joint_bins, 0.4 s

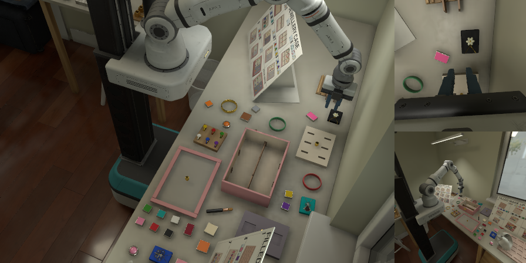R joints -11 56 82 0 42 -79, 674 117 107, -1 -1 -100, 100 0 -1, 22. Torso joints 581. Base. Camera 608 -993 1279, -24 55 -80, 92 39 0

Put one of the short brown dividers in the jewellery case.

97 145 93 127 146 158 50 128 128 128 128
